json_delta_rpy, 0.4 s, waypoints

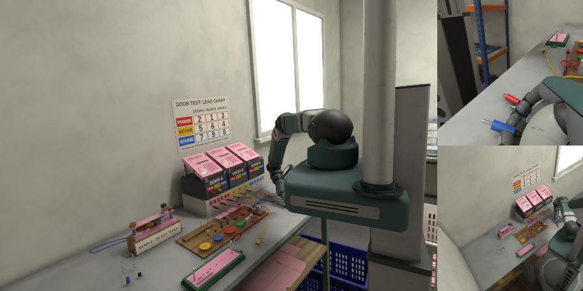R 287 -331 10, -67 3 -74, 3 100 1, 0, tips 19 35 106, 19 55 107, 7 43 65. Camera -76 733 527, 58 -79 -18, -81 -57 -10

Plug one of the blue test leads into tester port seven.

{"arm": {"position": {"x": 18.5, "y": -15.9, "z": 31.3}, "rotation": {"roll": -16.7, "pitch": 5.2, "yaw": -13.4}, "thumb": {"thumb_x": -0.1, "thumb_y": 9.9, "thumb_z": -4.9}, "index": {"index_x": 2.0, "index_y": -9.1, "index_z": -4.8}, "middle": {"middle_x": 0.0, "middle_y": 1.6, "middle_z": -2.6}}}
